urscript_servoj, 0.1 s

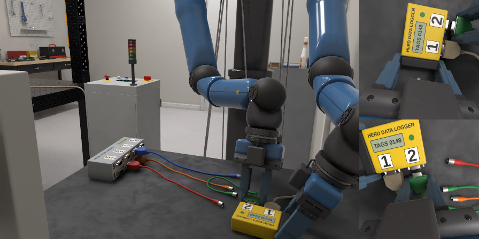R joints -37 23 75 -11 -88 46, 532 73 19, 26 -4 -97, -16 -99 0, 30. L joints 2 34 56 25 -94 -101, 612 141 21, -7 -42 -90, -99 16 0, 65. Torso joints 731. Base. Camera 1115 93 346, -92 -29 -26, -31 95 1
servoj([-0.6465, 0.4036, 1.3102, -0.1904, -1.5316, 0.8015]) # right
rq_move(174) # right
servoj([0.0375, 0.5870, 0.9694, 0.4359, -1.6422, -1.7588]) # left
rq_move(80) # left
set_torso([0.731])
set_base([0.000, 0.000, 0.0000])

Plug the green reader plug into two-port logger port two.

servoj([-0.6434, 0.4096, 1.2994, -0.1886, -1.5264, 0.7950]) # right
rq_move(255) # right
servoj([0.0348, 0.5866, 0.9475, 0.4299, -1.6194, -1.7659]) # left
rq_move(106) # left
set_base([0.000, 0.000, 0.0001])
